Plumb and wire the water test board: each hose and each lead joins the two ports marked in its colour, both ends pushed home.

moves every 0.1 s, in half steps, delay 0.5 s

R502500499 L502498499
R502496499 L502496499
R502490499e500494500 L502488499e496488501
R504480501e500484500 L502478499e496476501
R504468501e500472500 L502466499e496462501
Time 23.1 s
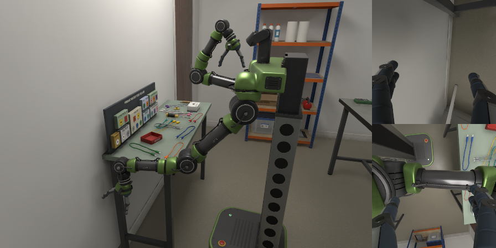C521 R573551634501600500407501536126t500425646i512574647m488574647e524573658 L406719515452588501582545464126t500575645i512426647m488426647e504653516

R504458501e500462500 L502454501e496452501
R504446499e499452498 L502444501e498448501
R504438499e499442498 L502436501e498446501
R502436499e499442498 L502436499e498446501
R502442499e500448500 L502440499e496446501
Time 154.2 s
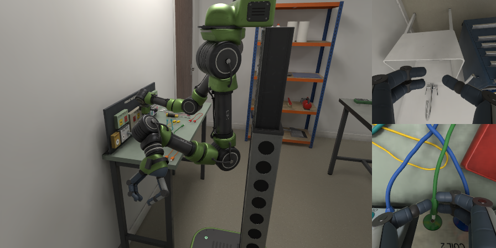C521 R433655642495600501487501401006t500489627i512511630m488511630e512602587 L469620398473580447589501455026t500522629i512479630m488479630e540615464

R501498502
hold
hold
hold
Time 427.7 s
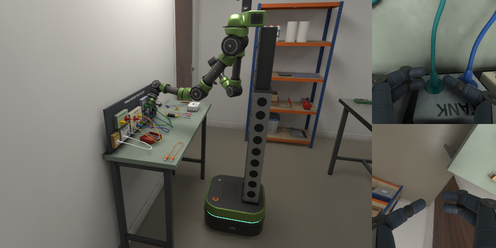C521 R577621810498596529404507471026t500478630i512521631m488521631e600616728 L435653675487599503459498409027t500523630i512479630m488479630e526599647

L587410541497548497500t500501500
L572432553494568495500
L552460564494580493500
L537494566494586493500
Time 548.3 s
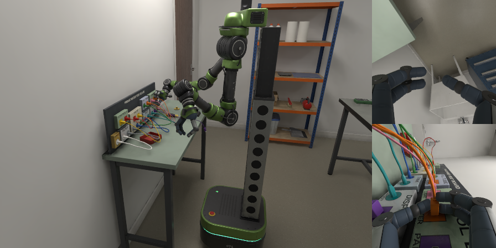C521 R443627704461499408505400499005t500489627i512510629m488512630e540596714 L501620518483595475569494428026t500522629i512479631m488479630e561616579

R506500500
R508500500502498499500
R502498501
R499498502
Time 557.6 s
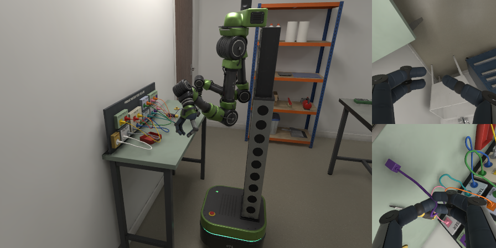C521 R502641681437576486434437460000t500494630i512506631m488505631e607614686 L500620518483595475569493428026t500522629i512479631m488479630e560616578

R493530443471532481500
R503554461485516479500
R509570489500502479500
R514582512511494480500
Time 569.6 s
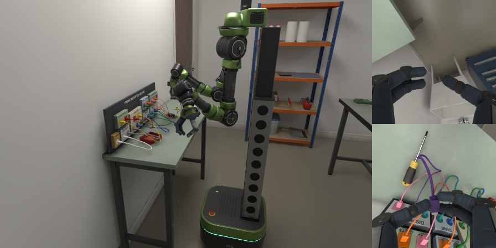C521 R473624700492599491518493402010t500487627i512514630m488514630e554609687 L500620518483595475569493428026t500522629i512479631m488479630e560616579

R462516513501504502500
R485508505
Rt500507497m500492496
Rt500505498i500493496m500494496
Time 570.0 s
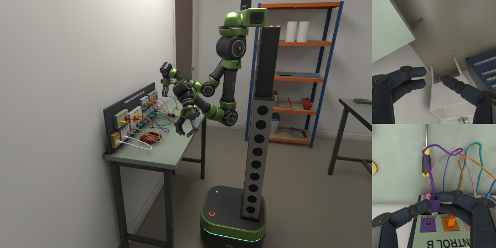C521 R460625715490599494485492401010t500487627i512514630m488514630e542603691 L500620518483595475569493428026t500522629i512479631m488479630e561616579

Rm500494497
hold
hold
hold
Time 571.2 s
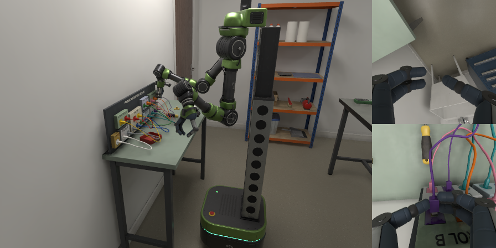C521 R450629718490599495480494402010t500486628i512514630m488514630e534598693 L500620518483595475569493428026t500522629i512479631m488479630e561616579

Rt500509496i500491496m500492496
Rt500510495i500490495m500491495
hold
hold
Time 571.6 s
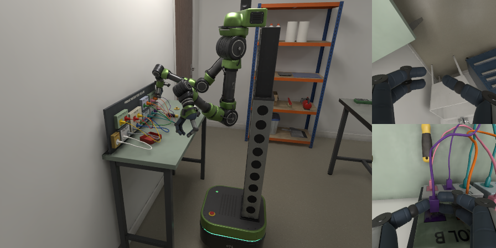C521 R449629719490599496480494402010t500486628i512514630m488514630e533597693 L500620518483595475569493428026t500522629i512479631m488479630e561616579

R485498505t500515490i500486492m500487492
R479498506t500520485i500482489m500483489
R473496508
R471494509t500520485i500482490m500483490
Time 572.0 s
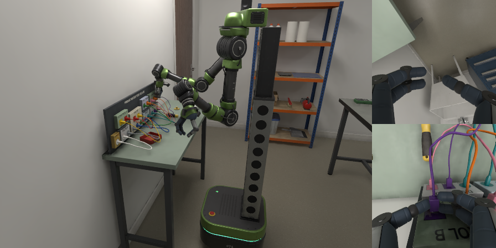C521 R448629719490599496480494402010t500486628i512514630m488513630e532596693 L500620518483595475569493428026t500522629i512479631m488479630e560616579

R471494509
R475494507
R487496504
R498498501
R504498499
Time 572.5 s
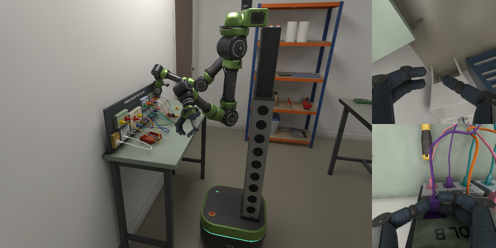C521 R447629719491599495480494402009t500487627i512514630m488513630e530595694 L501620518483595475569494428026t500522629i512479631m488479630e560616578

R506498498
R502498499
R496498501
hold
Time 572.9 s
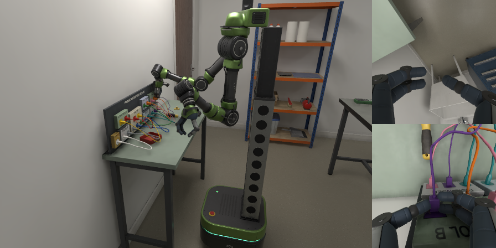C521 R447629719490599495481493402009t500487627i512514630m488513630e531595693 L501620518483595475569494428026t500522629i512479631m488479630e560616578

hold
hold
hold
Rt500511493i500490495m500491495
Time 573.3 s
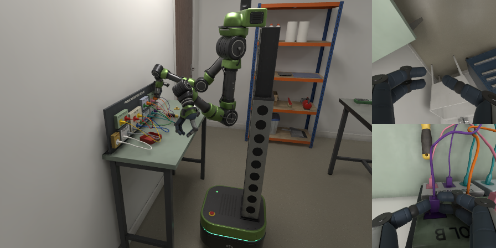C521 R447629719490599495481493402009t500487627i512514630m488513630e532596693 L500620518483595475569493428026t500522629i512479631m488479630e560616579

R498498501t500499500i500499500m500499500
Rt500499500i500501500m500501500
Rt500498500i500503500m500502500
R500498500t500497500i500504500m500504500
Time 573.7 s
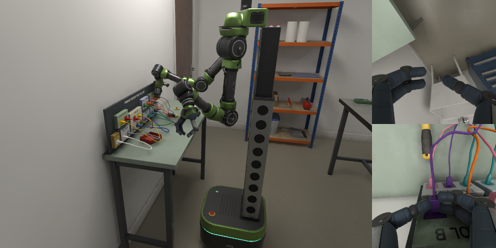C521 R447629719490599495481493402009t500488627i512514630m488513630e531596693 L500620518483595475569493428026t500522629i512479631m488479630e561616579

R502492499t500495500i500505500m500506500
R505476496t500494501i500504500m500507501
R512456490502500501500t500496502m500507501
R521438473508498506500m500505501
R530430455514496511500t500499501m500502500
R532438447515496514500m500499500
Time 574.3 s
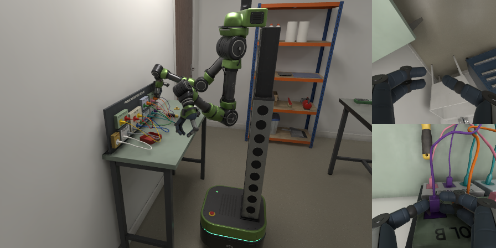C521 R447629719490599496481494402016t500484627i512518630m488516630e531596693 L500620518483595475569493428026t500522629i512479631m488479630e560616579

R527452452515496514500m500498500
R517472468
hold
hold
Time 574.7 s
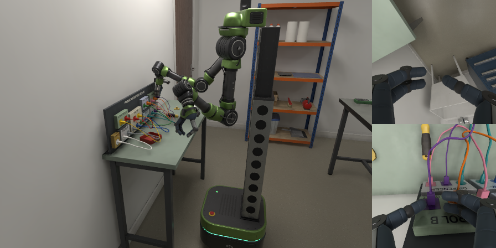C521 R449620716487599499482497402026t500479629i512521630m488523631e533597691 L500620518483595475569493428026t500522629i512479631m488479630e561616579

hold
hold
hold
hold
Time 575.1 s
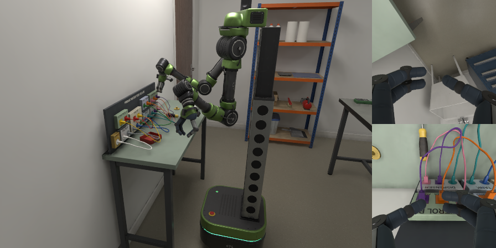C521 R452614709481598506483502401026t500478629i512521630m488521631e536600687 L500620518483596475569493428026t500522629i512479631m488479630e561616579

hold
R502498501
hold
hold
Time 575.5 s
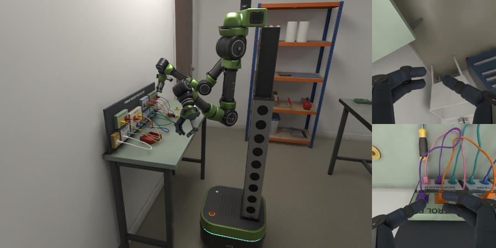C521 R452614709481598506483502401025t500478629i512521630m488521631e537600687 L500620518483595475569493428026t500522629i512479631m488479630e561616579

B500504500
B500515500
B500529500
B500538500
B500538500
B500529501
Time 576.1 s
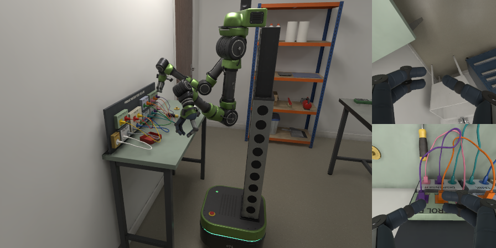C521 R452614709481598505483502401025t500478629i512521630m488521631e536600686 L500620518483595475569493428026t500522629i512479631m488479630e560616578

B500514501
hold
hold
hold
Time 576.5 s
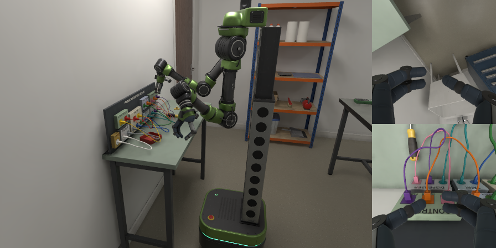C521 R448614694481598506483502401025t500478629i512521630m488521631e533600672 L496621503483596476569493428026t500522629i512479631m488479630e557616564

hold
hold
hold
hold
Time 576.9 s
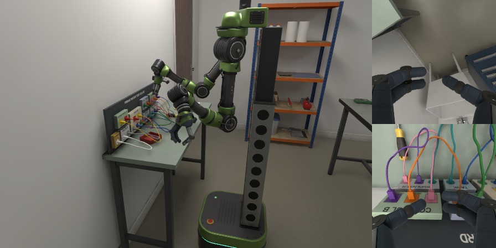C521 R447614691481598506484503401025t500478629i512521630m488521631e532600669 L495620500483596476569494428026t500522629i512479631m488479630e556616560

hold
hold
hold
hold
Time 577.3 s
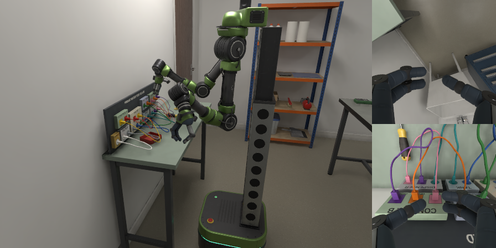C521 R447614691481598506484502401025t500478629i512521630m488521631e532600669 L496620500483596475569493428026t500522629i512479631m488479630e556616561

hold
R490512501499502496500
R480526504496506493500
R473538508493508492500
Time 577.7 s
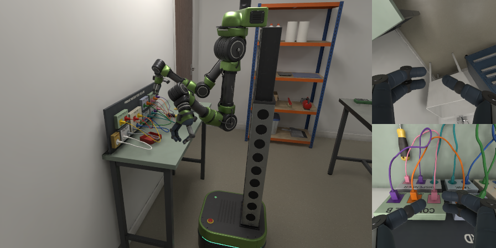C521 R448614692481598505484502401025t500478629i512521630m488521631e532600669 L496620501483595475569493428026t500522629i512479631m488479630e556616561

R475540507494508493500
R483528505
hold
R500502500500500500500
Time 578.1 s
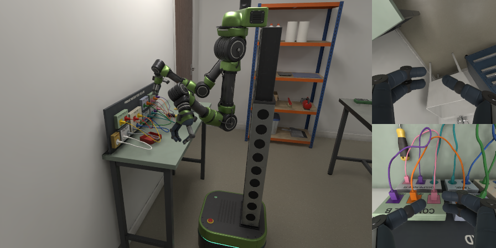C521 R446615691482598505483502401025t500478629i512521630m488521631e531599669 L496620500483596475569493428026t500522629i512479631m488479630e556616561

hold
hold
hold
R497516505
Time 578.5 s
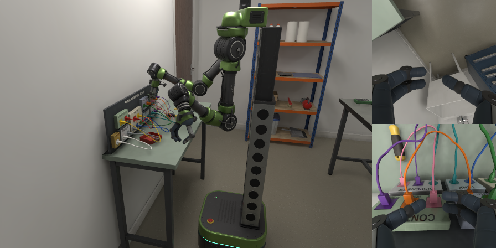C521 R442621692486599503479500402025t500478629i512521630m488521631e527596670 L495620500483595475569493428026t500522629i512479631m488479630e556616561

R493532506
R493540506
R495534504
R499524502
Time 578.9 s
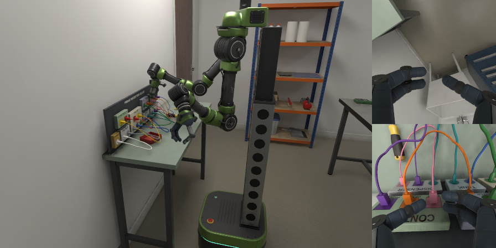C521 R442621692486599503479500402025t500478629i512521630m488521631e527596670 L496620500483595475569493428026t500522629i512479631m488479630e556616561

R501516502
hold
hold
hold
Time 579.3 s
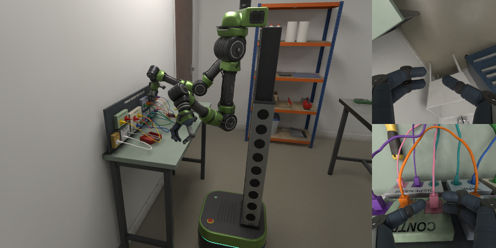C521 R441626693487599503479500402025t500478629i512521630m488521631e527597670 L496620500483596475569493428026t500522629i512479631m488479630e556616561

Rt500504500i500496500m500496500
Rt500505500i500495500m500495500
Rt500505500i500495500m500495500
Rt500505500i500495500m500495500
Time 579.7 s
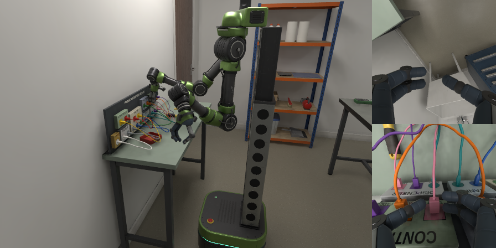C521 R441629693486599503479500402025t500478629i512521630m488521631e528597670 L496620500483595475569493428026t500522629i512479631m488479630e556616561

Rt500505500i500495500m500495500
Rt500502499i500499499m500499499
Rt500509494i500494496m500493496
Rt500516488i500489493m500488492
Rt500516488i500488493m500487493
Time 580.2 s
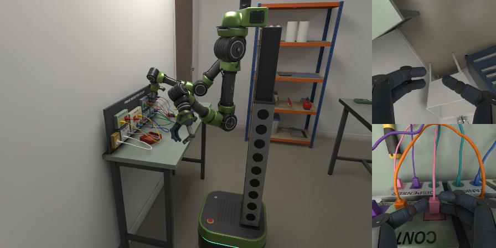C521 R441629693486599503479500402016t500483629i512516630m488516631e528597670 L496620500483595475569493428026t500522629i512479631m488479630e556616561

Rt500516489i500488494m500486493
Rt500515490i500489495
hold
Ri500490495
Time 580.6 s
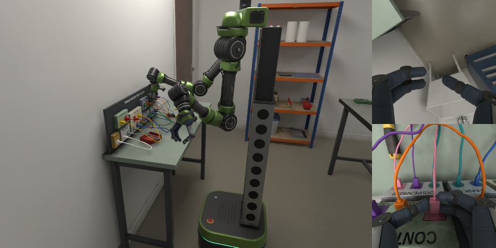C521 R441629693486599503479500402009t500487628i512512629m488514630e528597670 L496620500483595475569493428026t500522629i512479631m488479630e556616561

Rt500514491m500487494
hold
Ri500491495
Rt500513491m500488494
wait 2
R494496502t500518487i500487493m500483491
R487496506t500520485i500485492m500482490
R480496508
R475494507i500485491
R473494508
R475494507
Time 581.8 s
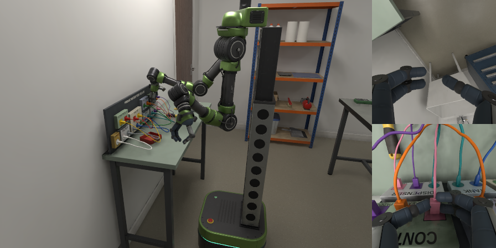C521 R441629693486599503479500402008t500488627i512511629m488514630e528597670 L496620500483595475569493428026t500522629i512479631m488479630e556616561

R489496505
R501498502
R506498500
R508498500
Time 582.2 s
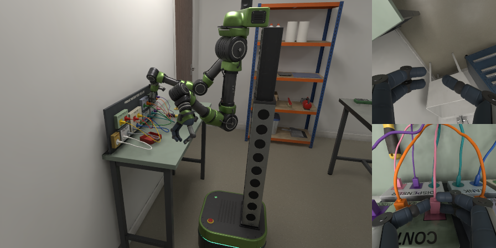C521 R440629693487599502480500402007t500488627i512511629m488514630e527596671 L497620500483595476569494428026t500522629i512479631m488479630e556616561

R502498501
R498498501
R496498501
hold
